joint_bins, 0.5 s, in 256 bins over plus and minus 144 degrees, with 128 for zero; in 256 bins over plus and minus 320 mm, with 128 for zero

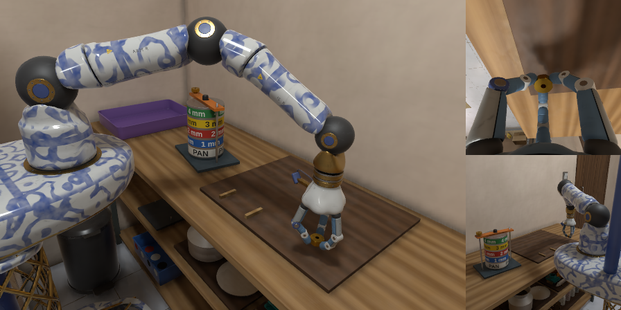R joints 33 70 -41 68 46 57 -33, 400 -477 70, -1 -2 -100, 70 -71 0, 24, tips 0 -20 145, 17 9 145, -18 10 145. Torso joints 575. Base. Camera -156 -725 553, 66 61 -43, 69 -72 3

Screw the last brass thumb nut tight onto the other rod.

121 119 129 139 124 126 112 17 128 128 128 128 128 128 128 128 128 128 128 128 128
